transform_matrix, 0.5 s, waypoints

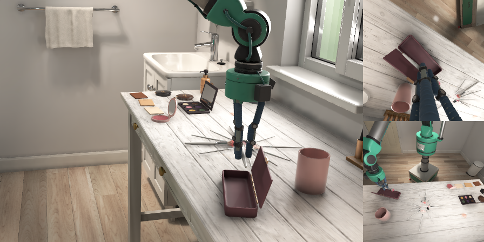R 940 253 122, 0 0 -100, -89 -45 0, 18. Camera 1306 -740 529, -45 84 -30, 87 48 4
matrix: 0.448 -0.894 0.001 0.940 -0.894 -0.448 0.000 0.253 0.001 -0.001 -1.000 0.122; gripper: 0.018

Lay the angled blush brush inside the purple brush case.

matrix: 0.448 -0.894 0.001 0.938 -0.894 -0.448 0.000 0.251 0.000 -0.001 -1.000 0.077; gripper: 0.011
